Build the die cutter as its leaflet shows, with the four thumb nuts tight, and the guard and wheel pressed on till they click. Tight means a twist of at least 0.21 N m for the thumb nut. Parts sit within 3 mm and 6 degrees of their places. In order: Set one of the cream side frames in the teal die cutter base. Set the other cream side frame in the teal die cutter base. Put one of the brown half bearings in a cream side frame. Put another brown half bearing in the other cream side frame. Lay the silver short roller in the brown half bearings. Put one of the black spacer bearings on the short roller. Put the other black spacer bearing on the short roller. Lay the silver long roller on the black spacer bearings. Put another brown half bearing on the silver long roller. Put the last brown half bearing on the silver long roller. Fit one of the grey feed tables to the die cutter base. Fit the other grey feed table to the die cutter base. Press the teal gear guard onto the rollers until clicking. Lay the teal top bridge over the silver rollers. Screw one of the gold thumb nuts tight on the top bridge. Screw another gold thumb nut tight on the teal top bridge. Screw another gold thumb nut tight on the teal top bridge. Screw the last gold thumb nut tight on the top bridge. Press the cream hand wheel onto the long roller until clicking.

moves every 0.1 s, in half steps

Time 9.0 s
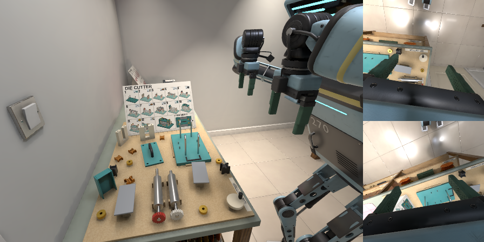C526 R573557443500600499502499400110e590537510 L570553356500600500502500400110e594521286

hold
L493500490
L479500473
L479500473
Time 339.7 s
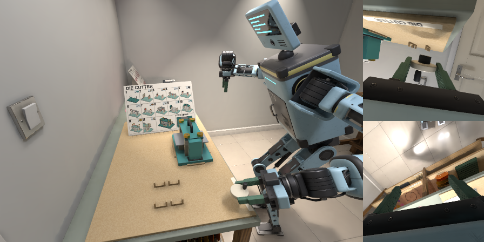C526 R575583545500600499489499401110e600560610 L542608349408534517482500402054e668574346

L498386501
L499382503499500498500
L498382507496504493500
L496386514490510486500
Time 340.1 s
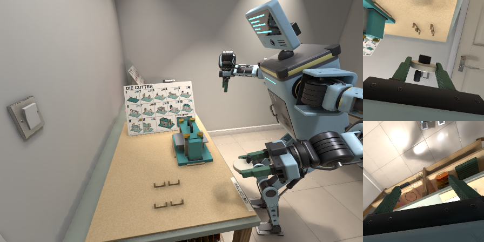C526 R575583545500600499489499401110e600560610 L541582351410539518479498402054e669554344

L488402537485516479500
L479420567482518474500
L469454591479518473500
L465482605477520474500e407498483
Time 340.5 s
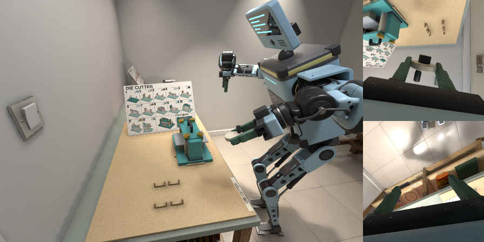C526 R575583545500600499489499401110e600560610 L538569364420556523467491406054e658543342

L465498609478520475500
L465502609476520476500
L465506609473520475500
L465506609474518477500
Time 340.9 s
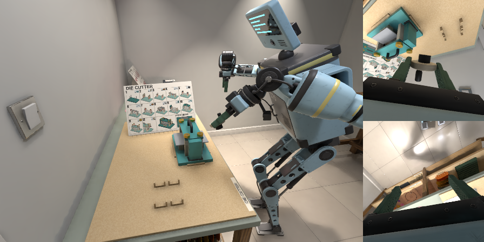C526 R575583545500600499489499401110e600560610 L529569392439576521448481417054e630550340

L464506607474518477500e332550545
L464504607472520477500e338530565
L465504609471520480500e349508582
L465504609469518480500e367494591
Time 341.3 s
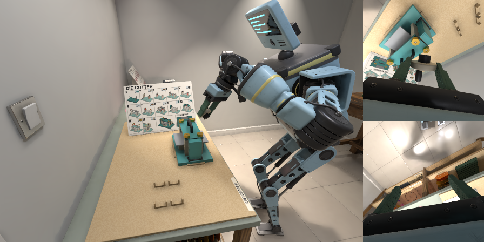C526 R574583545500600499489499401110e600560610 L521570415455589511433474430054e595557354

L465502609469520482500
L465502609469520482500e398470609
L465504609470520484500e418440609
L464500607469520487500e435420614
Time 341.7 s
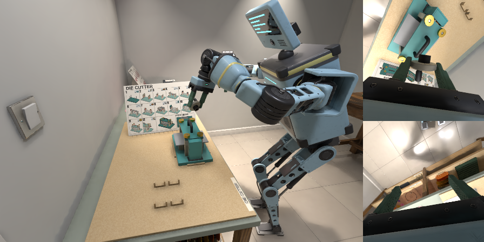C526 R574583545500600499489499401110e600560610 L514571437467594496421470446054e571549378

L463498605469520487500e448422623
L463504605467520489500e456438635
Re497502499 L462518602467520489500e469454644
L464534593468520491500e478480641
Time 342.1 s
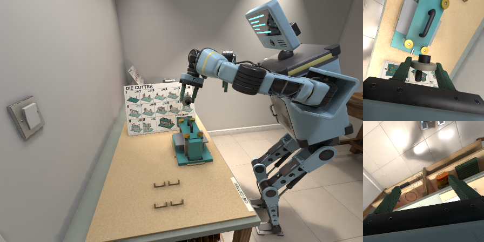C526 R574583545500600499489499401110e600560610 L505573462474593473411467470054e562535408

L473566569469520493500e485518614
L484596543474518496500e488540577
L491616518484510496500
L497612505496504499500
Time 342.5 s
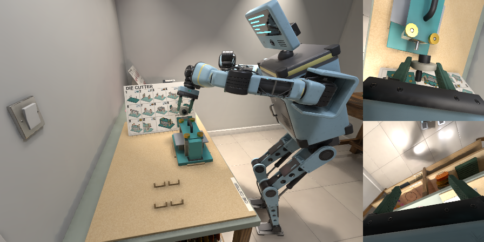C526 R574583545500600499489499401110e600560610 L502591470474588461407465484054e559542426

L502596499
L500568500
L500536500
hold
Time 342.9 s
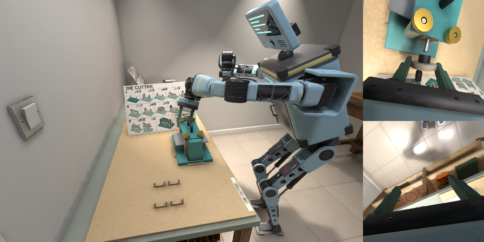C526 R574583545500600499489499401110e600560610 L502606470474588461407466485054e558550426

L500500500
hold
L502500499
L505500496498506501500
L508500491496510499500
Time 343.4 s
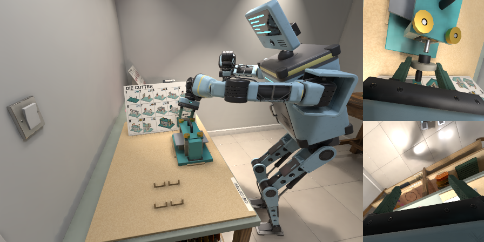C526 R574583545500600499489499401110e600560610 L502607470473588461407465487054e558550425

L507498487
L503498489
L500500494500502500500
hold
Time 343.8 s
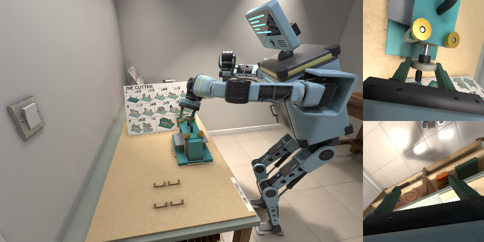C526 R574583545500600499489499401110e600560610 L503607467472588461407466490054e558550422

hold
hold
L502500493
L502500487
L504498484e500490487
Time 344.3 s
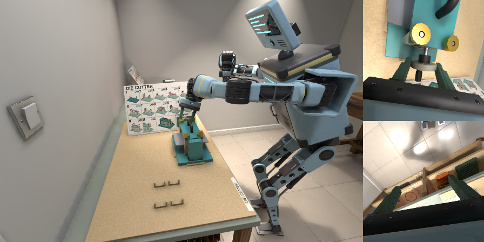C526 R574583545500600499489499401110e600560610 L503607466472588461407466491054e558550420

L502498487
hold
hold
hold
L501500497
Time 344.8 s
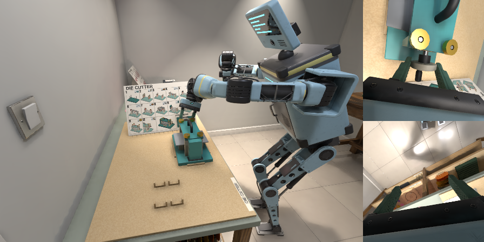C526 R574583545500600499489499401110e600560610 L504606464472588461407466491054e558549419

hold
L501500497
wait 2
L501500496
hold
L501500496
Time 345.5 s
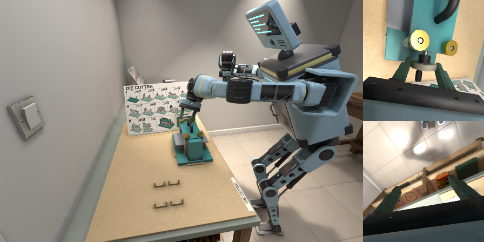C526 R574583545500600499489499401110e600560610 L504606464471588461407466491054e558549418

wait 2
L500500500
L501500504
L501500504
L501500504
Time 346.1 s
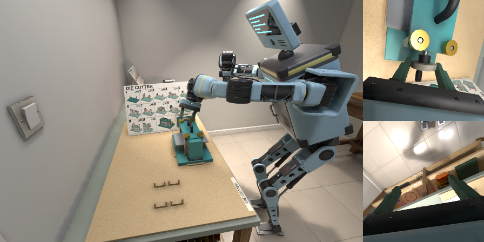C526 R574583544500600499489499401110e600560610 L504606464471588461407466491054e558549419

hold
hold
hold
L501500502500498500518
hold
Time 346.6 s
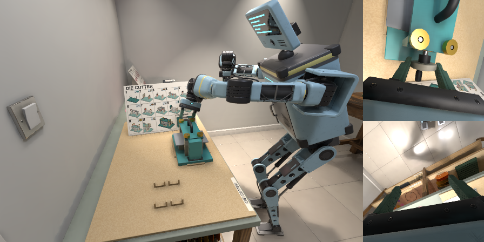C526 R574583544500600499489499401110e600560610 L504607464471588461407465491059e558549419

hold
hold
L500496500
L507474510
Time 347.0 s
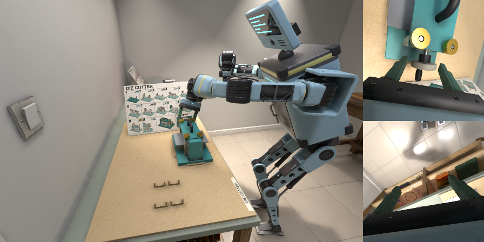C526 R574583545500600499489499401110e600560610 L504606465472588461407466490072e558549419

L515448521
L512426519
L508416512
L504422505
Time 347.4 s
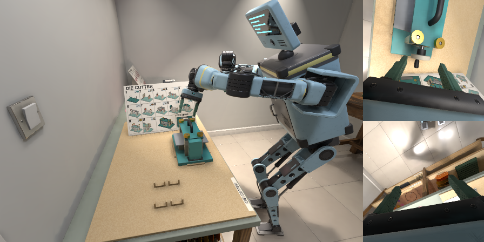C526 R575583545500600499489499401110e600560610 L506591468472588461407465490072e559542421

L501436502e508462504
L500464500
hold
L500500500
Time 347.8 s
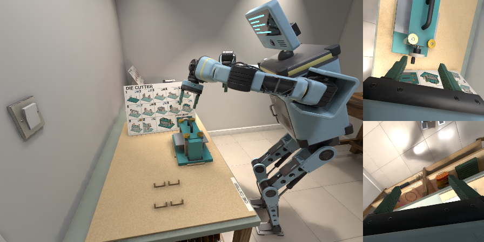C526 R575583545500600499489499401110e600560610 L506583468472588461407466490072e560537422

hold
hold
hold
hold
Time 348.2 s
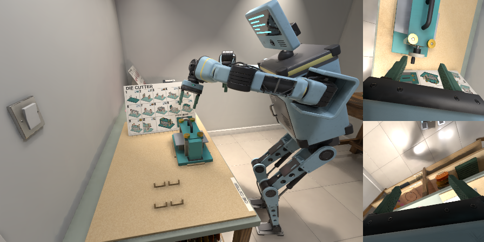C526 R575583545500600499489499401110e600560610 L506583468472587461407465490072e560537422

hold
hold
hold
hold
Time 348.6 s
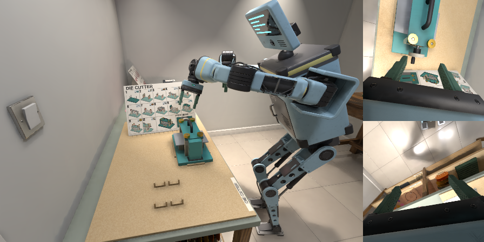C526 R574583545500600499489499401110e600560610 L506583468472587461407465490072e560537422

done
